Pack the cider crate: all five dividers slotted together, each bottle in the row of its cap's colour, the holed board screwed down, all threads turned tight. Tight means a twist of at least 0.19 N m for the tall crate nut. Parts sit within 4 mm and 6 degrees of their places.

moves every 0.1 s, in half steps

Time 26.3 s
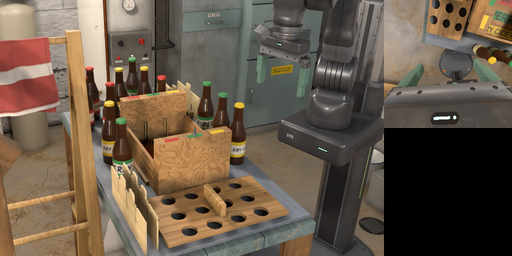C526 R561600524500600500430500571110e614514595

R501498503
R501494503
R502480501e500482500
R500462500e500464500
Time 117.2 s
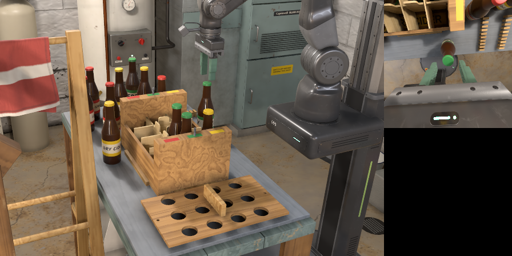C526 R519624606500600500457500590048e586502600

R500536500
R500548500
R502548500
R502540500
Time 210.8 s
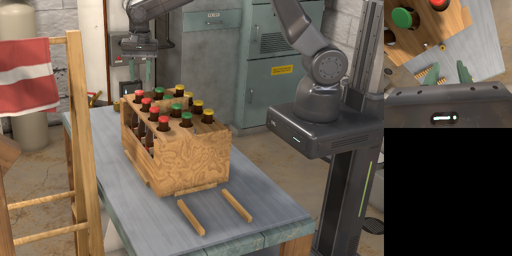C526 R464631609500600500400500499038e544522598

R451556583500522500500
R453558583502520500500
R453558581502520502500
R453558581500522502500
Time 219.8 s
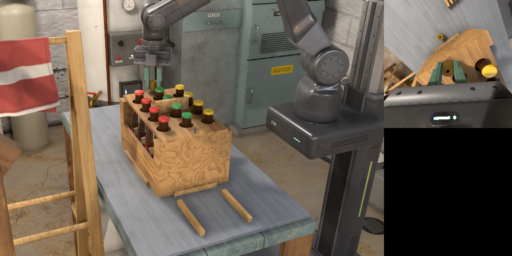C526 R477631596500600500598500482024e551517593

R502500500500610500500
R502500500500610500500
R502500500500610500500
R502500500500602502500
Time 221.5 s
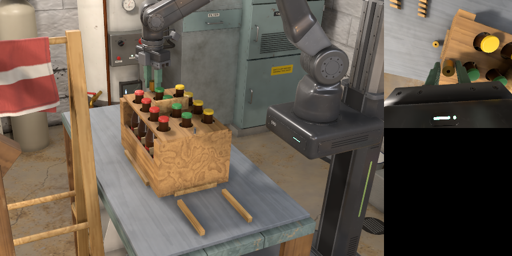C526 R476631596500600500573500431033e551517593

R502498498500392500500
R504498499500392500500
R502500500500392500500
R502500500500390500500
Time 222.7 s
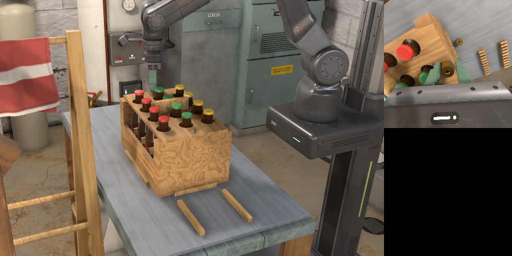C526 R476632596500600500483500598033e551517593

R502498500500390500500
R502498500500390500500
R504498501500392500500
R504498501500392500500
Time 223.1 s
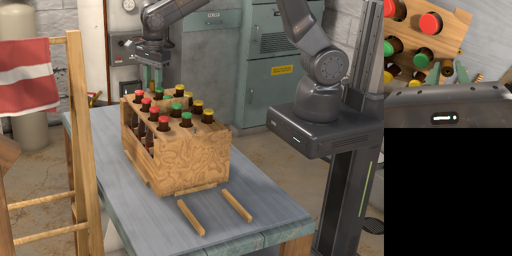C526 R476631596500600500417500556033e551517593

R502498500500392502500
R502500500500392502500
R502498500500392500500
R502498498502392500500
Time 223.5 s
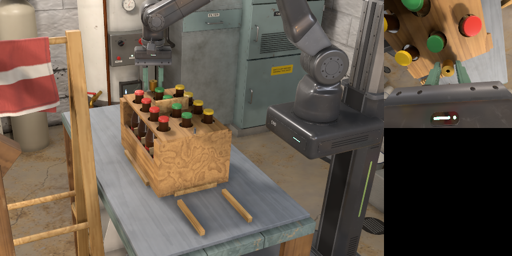C526 R476632596500600500401500489033e551517593

R502498498500390500500
R502498500500390500500
R502500500500392502500
R502500500500400502500
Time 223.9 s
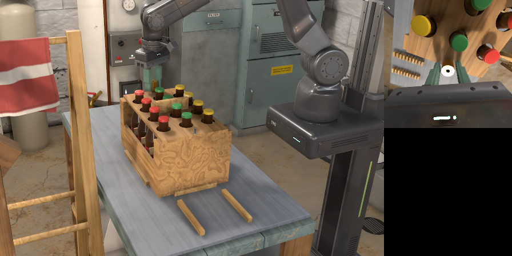C526 R476631596500600500439500421033e551517593

R504498501500436500500
R502498500500476500500
hold
R502498498500500500467
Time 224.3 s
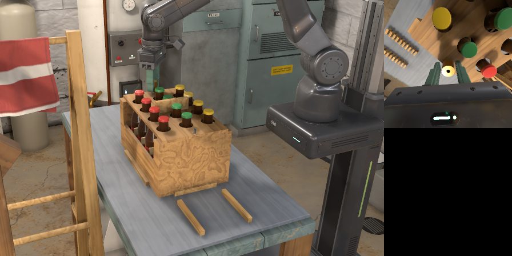C526 R476632596500600500474500404033e551517593

hold
hold
hold
R502498500500508500500
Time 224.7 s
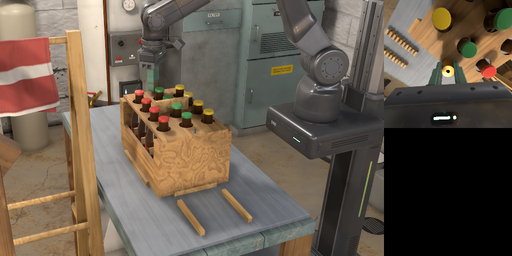C526 R476631596500600500474500404023e551517593

R502498500500546500500
R502498500500586500500
R502498500500604500500
R502498500500608500500
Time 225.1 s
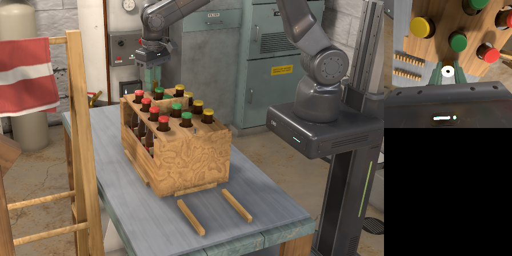C526 R476632596500600500429500429023e551517593

R502498500500608500500
R502498500500608500500
R502498500500608500500
R502498500500608500500
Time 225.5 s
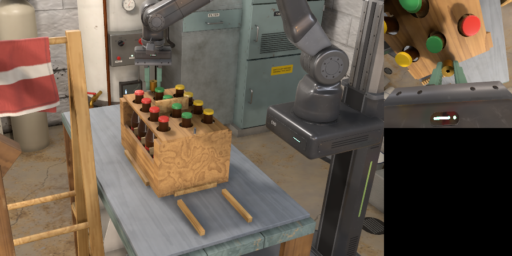C526 R477632596500600500400500492023e551517593

R502498500500610500500
R502498500500610500500
R502498500500608500500
R500498500500608500500
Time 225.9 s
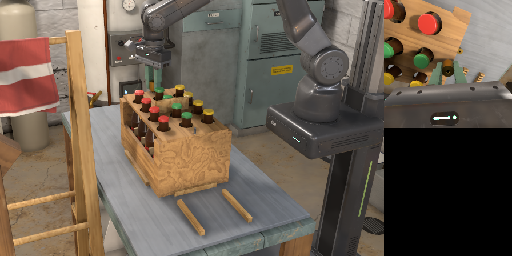C526 R477632596500600500432500573023e551517593

R500498500500608500500
R500498500500608500500
R500498500500610500500
R500498500500610500500
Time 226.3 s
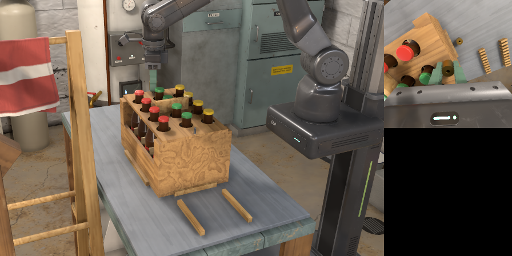C526 R477632596500600500505500600023e551517593

R500498500500608500500
R500498500500608500500
R500498500500608500500
R500498500500608500500
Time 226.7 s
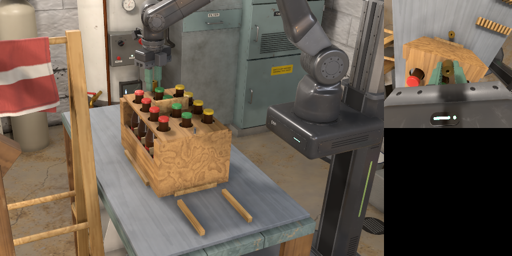C526 R477632595500600500569500573023e551517593

R502498502500608500500
R502498502500610500500
R502498502500610500500
R502498502500608500500
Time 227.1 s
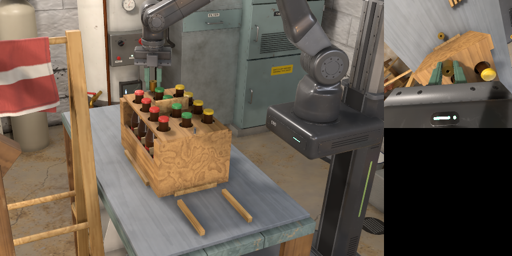C526 R476632595500600500600500491023e551517593

R502498500500608500500
R502498500500608500500
R502498500500608500500
R502498500500602500500
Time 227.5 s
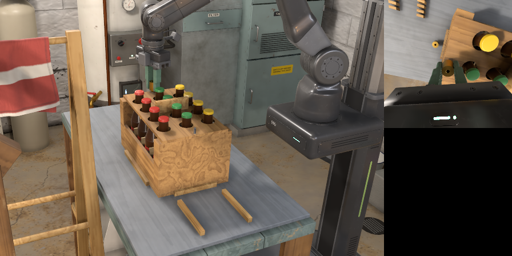C526 R476632595500600500563500423023e551517593

R502496500500566500500
hold
hold
hold
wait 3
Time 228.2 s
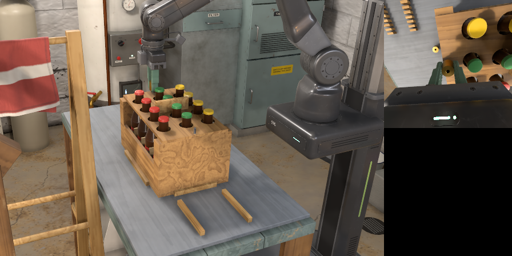C526 R476632596500600500539500408023e551517593

R502494500
hold
hold
R502494500500500500510
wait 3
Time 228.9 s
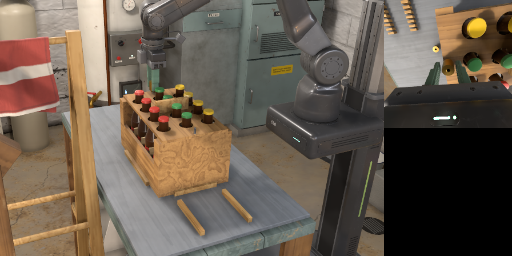C526 R476631596500600500539500408033e551517593

R504500501500476500500
R504500501500432500500
R504500501500398500500
R502498498500388500500
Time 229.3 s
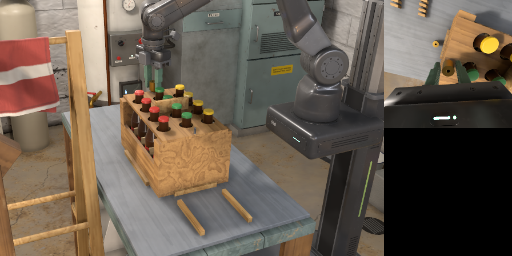C526 R477631596500600500580500440033e551517593

R502498498500386500500
R502498500500386500500
R502500500500386500500
R502500500500388500500
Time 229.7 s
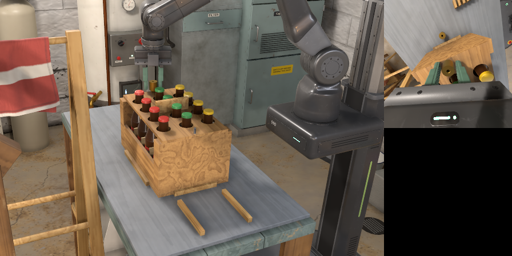C526 R476631596500600500598500520033e551517593

R502498500500388500500
R504498501500386500500
R502498500500386500500
R502498498500386500500
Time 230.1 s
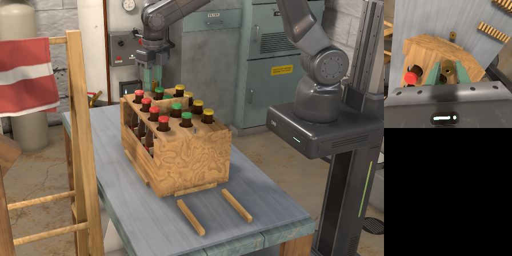C526 R476631596500600500559500580033e551517593

R502498498500388500500
R504498501500388500500
R502498500500386500500
R502498500500386500500
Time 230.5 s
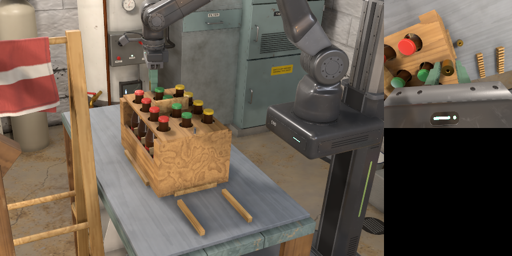C526 R476631596500600500480500598033e551517593

R502500500500386500500
R502500500500386500500
R502498500500388500500
R502498498500388500500
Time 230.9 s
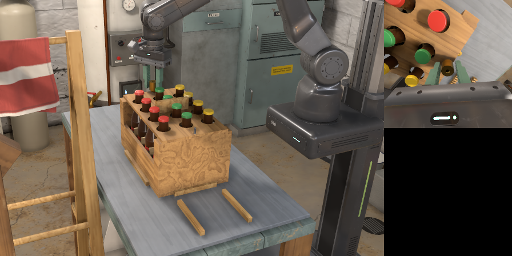C526 R476631596500600500409500542033e551517593

R502498498500386502500
R502498500500386502500
R504498501500386500500
R504498501500388500500
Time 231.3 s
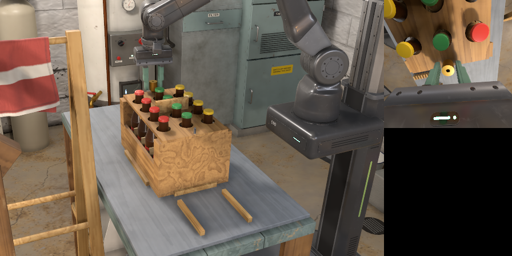C526 R477631596500600500405500470033e551517593

R502498500500388500500
R502498500500386502500
R502500500500386502500
R502498500500386500500
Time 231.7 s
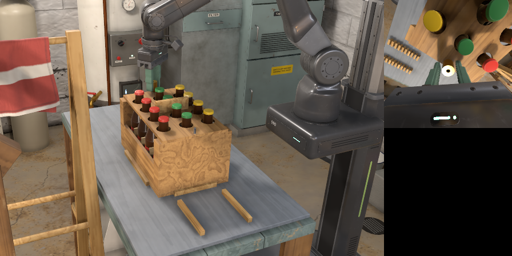C526 R477631596500600500459500409033e551517593

R502498500500412500500
R502498498500456500500
hold
hold
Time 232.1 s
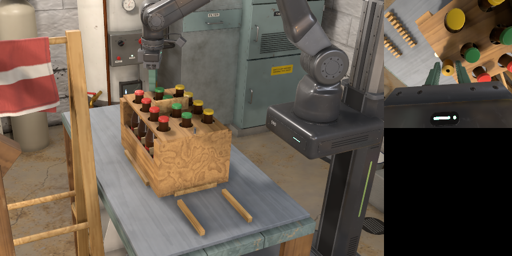C526 R476631596500600500498500400033e551517593

R502500500500502500467
hold
hold
hold
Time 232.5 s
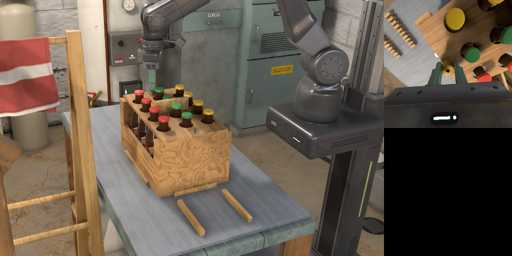C526 R476631596500600500497500400024e551517593

hold
hold
R502498500500524502500
R502498500500568502500
R502498500500602500500
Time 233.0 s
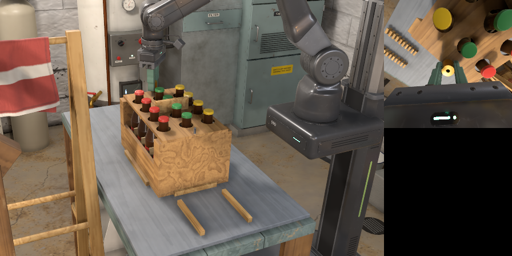C526 R476631596500600500465500406024e551517593

R502498500500612500500
R502498500500614500500
R502498500500614500500
R502498500500614500500
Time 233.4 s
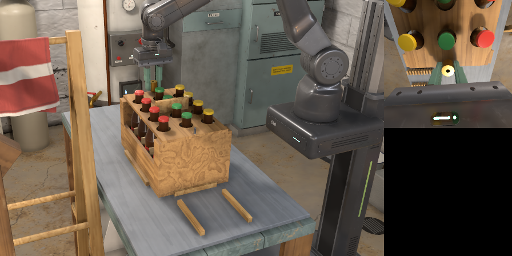C526 R476631596500600500411500454024e551517593

R502498500500612500500
R502498500500612500500
R502498500500614500500
R502498500500614500500
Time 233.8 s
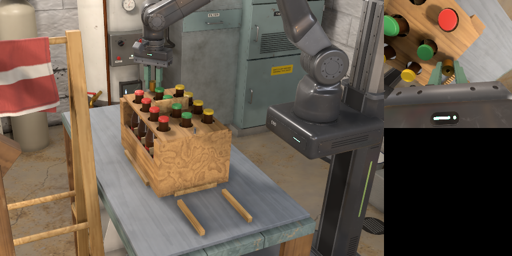C526 R477631596500600500410500544024e551517593

R502496500500614500500
R502496500500614500500
R502496500500614500500
R502496500500612500500
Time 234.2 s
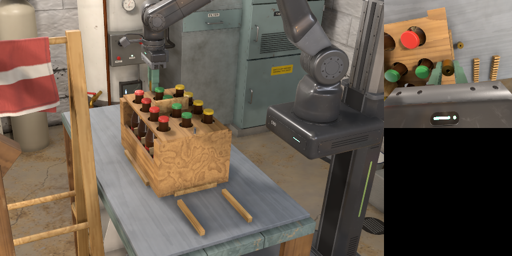C526 R477631596500600500473500596024e551517593

R502496500500612500500
R502496500500614500500
R502496500500614500500
R502496500500614500500
